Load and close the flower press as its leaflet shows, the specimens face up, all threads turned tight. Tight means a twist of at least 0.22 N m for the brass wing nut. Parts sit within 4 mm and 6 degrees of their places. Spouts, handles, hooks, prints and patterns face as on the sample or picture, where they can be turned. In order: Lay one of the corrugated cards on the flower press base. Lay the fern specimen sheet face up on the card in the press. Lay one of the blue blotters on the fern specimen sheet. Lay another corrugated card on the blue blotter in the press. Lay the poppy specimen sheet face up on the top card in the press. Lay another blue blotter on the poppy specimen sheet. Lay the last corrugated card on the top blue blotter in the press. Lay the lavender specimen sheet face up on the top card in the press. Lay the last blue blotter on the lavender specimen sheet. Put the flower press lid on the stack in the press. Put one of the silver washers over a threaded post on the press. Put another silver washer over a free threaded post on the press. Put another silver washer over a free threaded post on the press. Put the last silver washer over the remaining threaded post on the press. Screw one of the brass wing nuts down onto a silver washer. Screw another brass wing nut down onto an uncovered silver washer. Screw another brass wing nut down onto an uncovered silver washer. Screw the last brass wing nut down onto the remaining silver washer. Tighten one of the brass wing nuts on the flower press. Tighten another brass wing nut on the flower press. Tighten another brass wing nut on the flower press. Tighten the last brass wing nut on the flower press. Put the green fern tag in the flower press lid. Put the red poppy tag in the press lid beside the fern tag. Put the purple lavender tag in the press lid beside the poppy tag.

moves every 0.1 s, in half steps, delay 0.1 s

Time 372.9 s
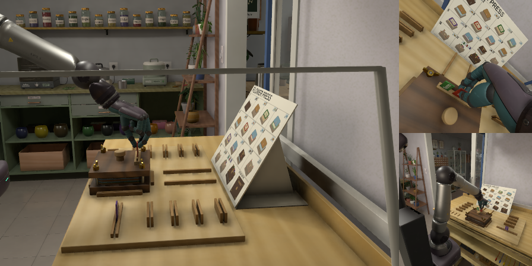C513 R456573536508600500599492513000t514540624i523553625m506553625r490543556l478541551e348481521

R497510500
R497510500
R497508500
R499498499
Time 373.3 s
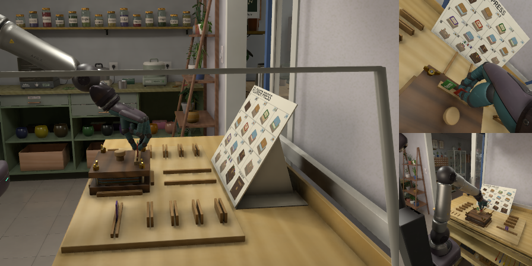C513 R456574536508600500599492513000t514540624i523553625m506553625r490543556l478541551e349481521

hold
hold
hold
hold
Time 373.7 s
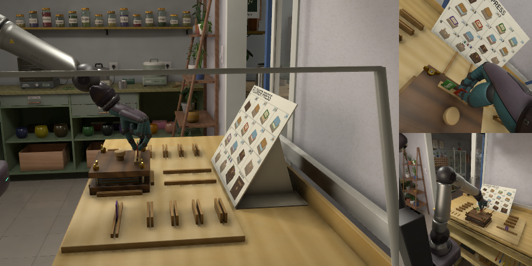C513 R456574536508600500599492513000t514540624i523553625m506553625r490543556l478541551e349481521

hold
Rt500514494m500494497
Rt500507498i500496499m500497499
Rt500499500i500501500m499500500
Rt500498500i500503500m500502500
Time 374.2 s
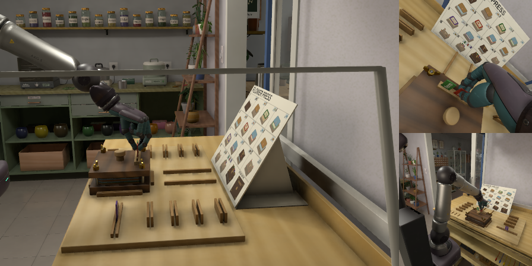C513 R456574536508600500599492513000t514539624i524553626m506553625r490543556l478541551e349481521

Rt500496500i499505500m500504500
Rt500492500i501511500m500509500r500499502l500499501
R496498498t501493500i500508500m500508500r500497504l500499503
Rr500498506l501498506
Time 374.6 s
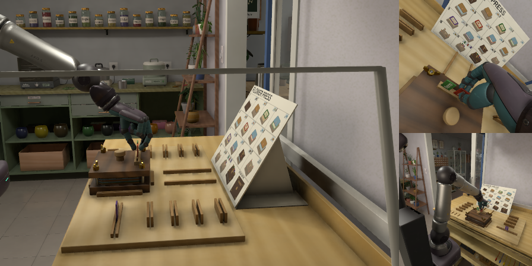C513 R456574536508600500599492513012t514533624i523561626m506560625r490542557l478541551e349481521

Ri500501500r500499504l500500504
R499492499l500500502
R499484499r500500502l500500502
R499470499
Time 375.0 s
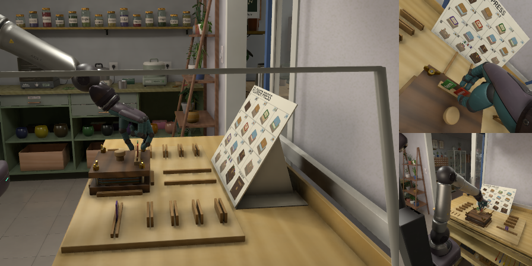C513 R456573536508600500599492513018t515530624i524563626m506563625r490540562l478540556e348481521

R499456499r500500502
R497456500r500500502l501500502
Rr500500502
Rr500500502
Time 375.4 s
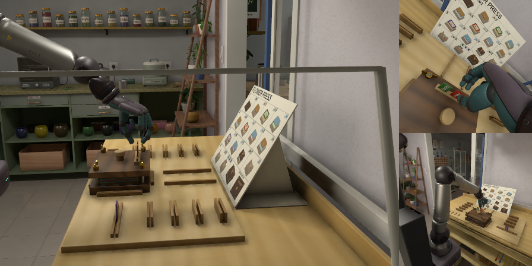C513 R456567537508600500599492513018t515530624i524563626m506563625r490540565l479540559e345480522

hold
hold
R497498494l500499500
R496502482499500501500
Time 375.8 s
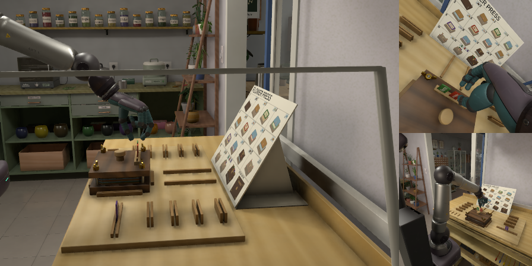C513 R456567537508600500599492513018t515530624i524563626m506563625r490540566l479539559e345480522

R497508462
R493516426500500503500
R493524391500500503500
R491530360501502504500
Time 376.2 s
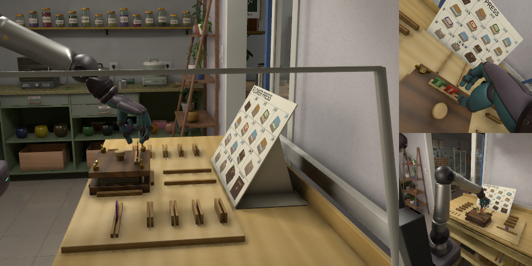C513 R456569527506600500599494513018t515530624i524563626m506563625r490540566l479539559e346480520

R490534341500502506500
R488536331
R487536330500500506500
R488536329
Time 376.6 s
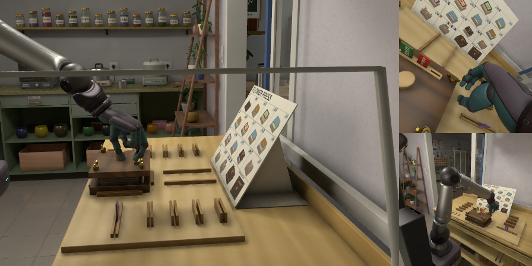C513 R455575501503600500599497512018t515530624i524563626m506563625r490540566l479539559e350482512

R488536331498500504500
R488538348498502504500
R490536374
R491532412500502503500
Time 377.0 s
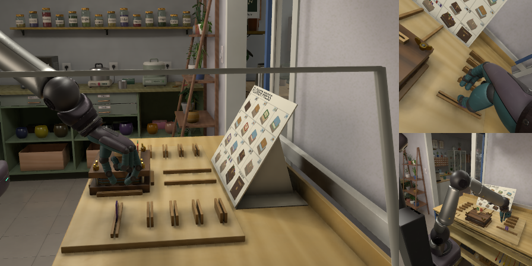C513 R454581475501600500599499511018t515530624i524563626m506563625r490540566l479539559e356486500

R494524448
R495514474
hold
hold
